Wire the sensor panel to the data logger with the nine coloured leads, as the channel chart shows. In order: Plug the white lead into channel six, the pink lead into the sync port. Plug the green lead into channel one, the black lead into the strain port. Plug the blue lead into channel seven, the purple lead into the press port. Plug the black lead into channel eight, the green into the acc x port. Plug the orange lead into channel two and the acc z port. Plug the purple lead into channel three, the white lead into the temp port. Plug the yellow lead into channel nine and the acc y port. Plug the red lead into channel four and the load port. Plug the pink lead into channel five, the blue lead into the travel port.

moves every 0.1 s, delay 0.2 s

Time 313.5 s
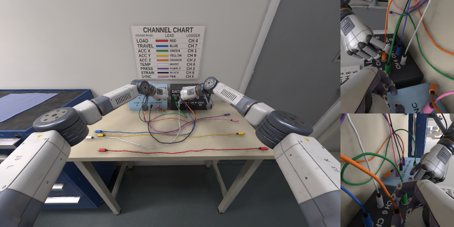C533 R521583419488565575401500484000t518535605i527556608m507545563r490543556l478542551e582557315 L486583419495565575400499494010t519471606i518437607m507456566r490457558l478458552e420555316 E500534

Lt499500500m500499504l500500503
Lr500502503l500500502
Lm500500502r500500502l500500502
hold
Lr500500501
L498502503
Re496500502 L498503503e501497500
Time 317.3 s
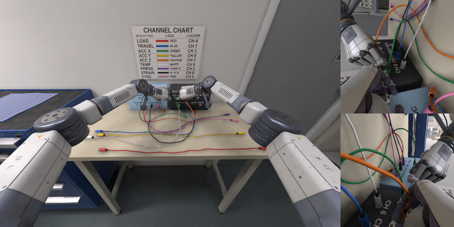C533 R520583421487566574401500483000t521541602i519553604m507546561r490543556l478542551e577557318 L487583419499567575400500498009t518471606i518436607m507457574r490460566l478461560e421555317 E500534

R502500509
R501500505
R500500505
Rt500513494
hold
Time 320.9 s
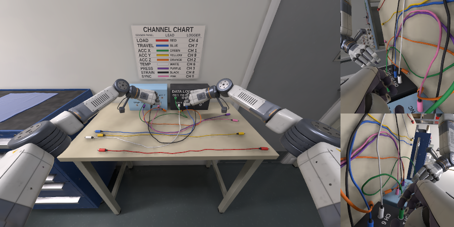C533 R529582404469557576410508457011t517528606i518566608m506543574r490540566l479539559e599560308 L475583406528557577408492539011t518472606i518435607m507457574r490460566l478461560e405564309 E500534

R504524506503487499500 L493525503503512502500e512506505
R501522508502492499500 L498523504502507501500
R501518508 L498520505
R500512506 L500514504500501500500
R500508503 L500509502
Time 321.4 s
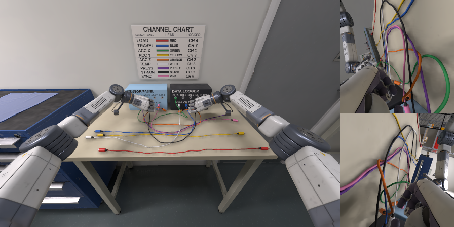C533 R533592404452553570423514438011t517528606i518566608m506543574r490540566l479539559e593566310 L470592406544552573420486559011t517472606i518435607m507457574r490460566l478461560e409568310 E500534

R500504501 L500503501
hold
hold
hold
Lt500500501
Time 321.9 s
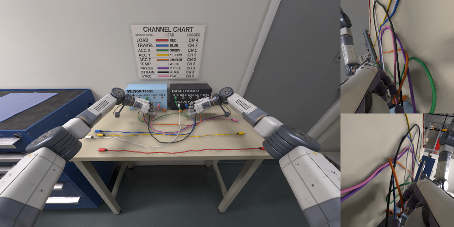C533 R533596406452553570423514437011t517528606i518566608m506543574r490540566l479539559e591568311 L470596407545552572421486559011t517472606i518435607m507457574r490460566l478461560e411570311 E500534

hold
L501499499
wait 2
L500500500
hold
Lt500500499
Rt500503500i500496500 Lt500496499i500503500
R500498500t500505500i500495500 L500501500t500495499i500505500
R499497500 L500502500
R499497500i500495500 Li501505500
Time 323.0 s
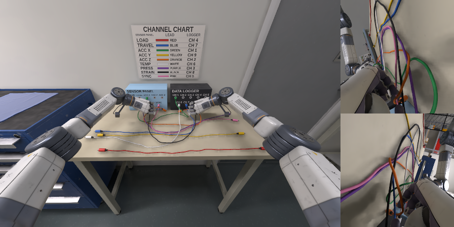C533 R533595406452553570423514437010t517529606i518564608m506543574r490540566l479539559e591568311 L470595407545552572421486559009t517470606i518436608m507457574r490460566l478461560e410570310 E500534

Ri500495500 Li501505500
Rt500501500i500495500 Lt500499500i501505500
Rt500502500i500495500 Lt500498500i500505500
Rt500503500i500495500 Lt500497500i500505500
Rt500503500i501495499 Lt500496500i500505500
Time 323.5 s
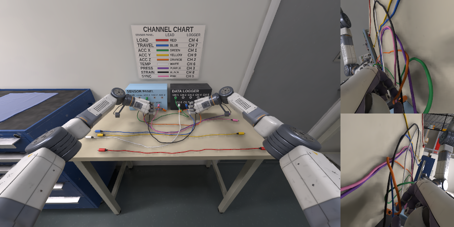C533 R533595406452553570423514437002t517534606i518558608m506543574r490540566l479539559e591567311 L470596407545552572421486559001t517466606i519444608m507457574r490460566l478461560e410570310 E500534

Rt500503500i501495499 Li501505499
Rt500503500i501495499 Lt500497500i501505499
R500498500t500503500i500495499 L500498500t500496500i501505498
R501496500t500504500i501495498 L499495499t500495500
R501490498t500500499i500498498 L499489498t500497498i500503497m500500499
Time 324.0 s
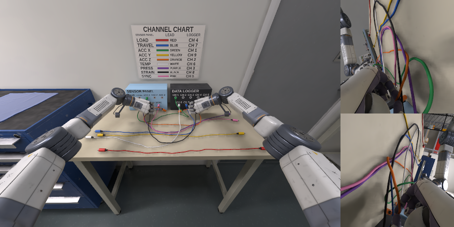C533 R533595406452553570423514437000t517537607i519553609m506543574r490540566l479539559e591567311 L470596407545552572421486559000t518463607i519448609m507457574r490460566l478461560e410570310 E500534

R502486496t500504497i501495496m500500499e507493497 L499483496t501493496i502507495m500500497r500499498l501500498
R502480493499503501500t501508495i502491494m500500497r500500497l500500498e514490495 L499476492498499500500t501490494i502511493r500500497
R503477491498505501500t501511494i502489493e519489490 L498472488497498499500m500500497l501500497
R503474487496509501500t501510495m500500497r500500497l501500497 L498470485495497499500m500500497r500500497
R504474485495512502500m500500497r500500497 L497471482495496499500m500500497r500500497l501500498
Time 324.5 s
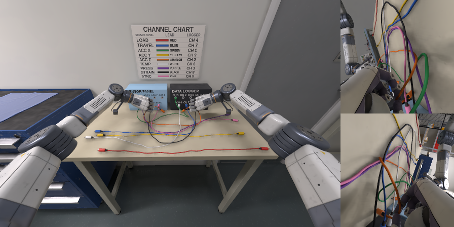C533 R533588404454553571422513439000t518537606i519552608m506543573r490540565l479539558e593565310 L470588404544553572420487559000t518462606i522449608m507457572r490460564l479461558e408568310 E500534

R505476481494515502500m500500497r500500497l501501498 L495474479494495499500m500500497l501500498
R507480478494515503500m500500497r500500497l500500498 L493477475494495499500m500500497r500500497l500500498e475489486
R508483475494515502500m500500497r500500497l500500498 L491480473494496498500m500500497l500500498e474490484
R509486474494515502500m500500497l500500498 L490484471494496498500m500500497r500499497l500500498e474491483
R508490475494514502500m500500497r500501497l500501498 L490488472494496498500m500500497l500499498
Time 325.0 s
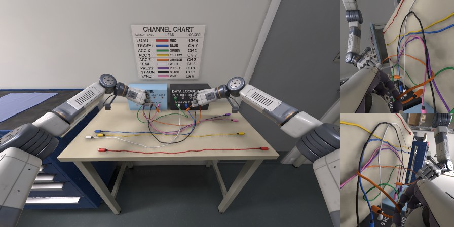C533 R536578396468558575410506457000t518538606i520550607m506543568r490540560l479540555e607560302 L467576394540559570416493554000t518462606i520449608m507456567r490460560l479461555e398563305 E500534

R508492477495512503500m500500497l500501498 L491490474494496499500r500499498l500499498
R506495483496509502500 L493494481m500499498r500499498
R504498490497505501500m500501498r499501499l500501499 L496496488498499500500l500499499
R502499497l500501499 L498499495r500499499l500499499
R501500499499501500500r499501499 L499500499499500500500r499498499
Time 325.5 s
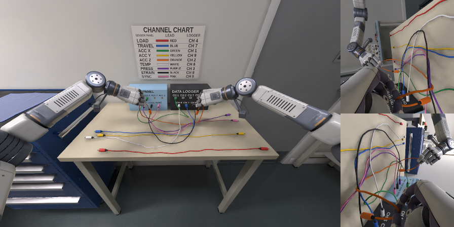C533 R541574385482564575403500476000t518538606i520550607m506544564r490541557l479541552e618554293 L463571382537564568413499549000t518462606i520449608m507456563r490459557l478460552e387560297 E500534

Rr500501499
Rr500502499
R500500500
hold
hold
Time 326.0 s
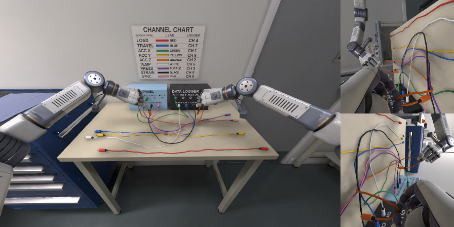C533 R541573384483565574403500477000t518538606i520550607m506545563r490542556l478542551e619554291 L462571381537564567413499549000t518462606i520449608m507455563r490457556l478459551e386560296 E500534

hold
hold
hold
hold
hold
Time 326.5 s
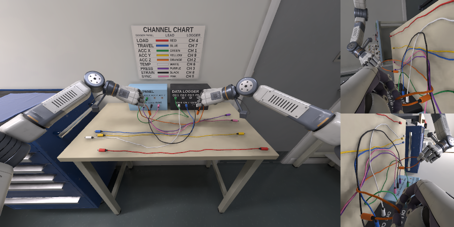C533 R541573384483565574403500477000t518538606i520550607m506545563r490543556l478542551e619554292 L462571381537564567413499549000t518462606i520449608m507455563r489457556l478459551e386560296 E500534

hold
hold
hold
hold
hold
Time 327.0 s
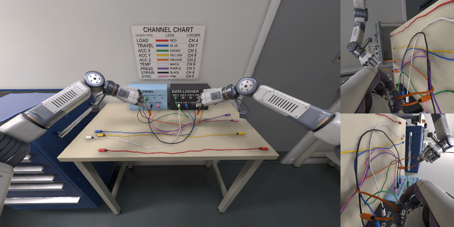C533 R541573384483565574403500477000t518538606i520550607m506545563r490543556l478542551e619554292 L462571381537564567413499549000t518462606i520449608m507455563r489457556l478459551e386560296 E500534

hold
hold
hold
hold
hold
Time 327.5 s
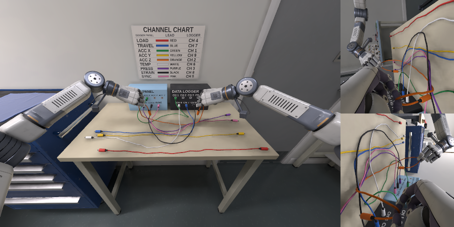C533 R541573384483565574403500477000t518538606i520550607m506545563r490543556l478542551e619554292 L462571381537564567413499549000t518462606i520449608m507455563r489457556l478459551e386560296 E500534

R503500497500506500500 L500500496500497500500
R505500495500512500500e508489490 L500500492500494500500
R507499492501515500500e509485488 L499499489500492500500
R507499492501515500500e509485487 L499499489500491500500
R508500492500515500500 L499500490500491500500
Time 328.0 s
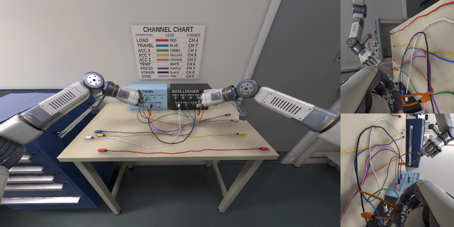C533 R543574383490565576401500487000t518538606i520550607m506545563r490543556l478542551e620552290 L462571380533564569410499544000t518462606i520449608m507455563r489457556l478459551e385560294 E500534

R507500494500515500500 L499499491500491500500
R508500494500516500500 L498499491500490499500
R507500494500516500500 L498499491500490499500
R508499495500516500500 L498500492500490500500e491492490
R508500497500516500500 L498500493500490500500e491490489
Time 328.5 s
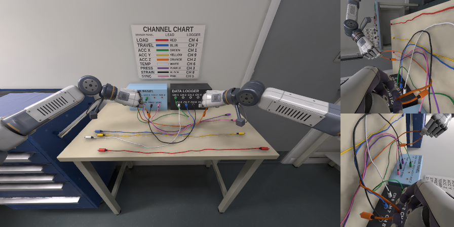C533 R547573380508564576401500510000t518538606i520550607m506545563r490543556l478542551e624546285 L461570376523564573405500531000t518462606i520449608m507455563r489457556l478459551e379558289 E500534

R509500498500516500500 L498500494500489500500
R509500498499516500500 L498500495500488500500
R510499500500517500500 L498499496500488500500
R511501500500518500500 L497500497500488500500
R512502500500519500500 L497500498500488500500
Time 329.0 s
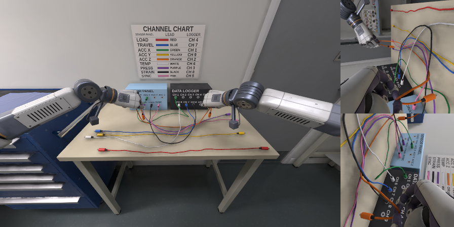C533 R552573378530565570408500539000t518538606i520550607m506545563r490543556l478542551e624544284 L460570372508564576401500510000t518462606i520449608m507455563r489457556l478459551e376554285 E500534

R514502500500520500500t501510495e493495508 L496500499500487500500
R515502500500521500500 L496500498500486500500
R515503500500521499500 L494500498500485500500
R515505500500521499500 L494500499500485500500
R516505501500521500500 L493500500500485500500
